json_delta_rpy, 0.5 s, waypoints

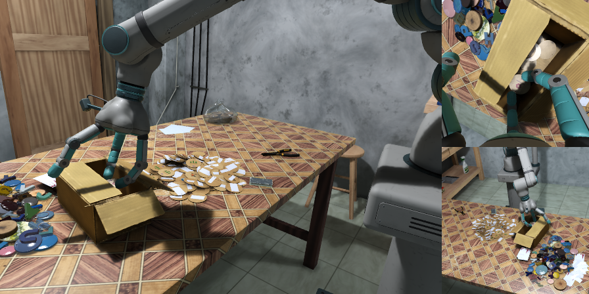R 662 321 97, 8 26 -96, -27 -92 -27, 102, tips 0 -122 167, 30 8 178, -29 6 177. Camera 136 779 412, 46 -83 -33, -86 -50 7

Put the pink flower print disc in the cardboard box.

{"arm": {"position": {"x": 8.8, "y": 29.5, "z": -41.4}, "rotation": {"roll": 3.7, "pitch": -1.3, "yaw": 0.0}, "grip": 0.47, "thumb": {"thumb_x": 0.0, "thumb_y": -0.7, "thumb_z": -0.5}, "index": {"index_x": -21.0, "index_y": -3.0, "index_z": -9.5}, "middle": {"middle_x": 20.5, "middle_y": -1.4, "middle_z": -8.5}}}
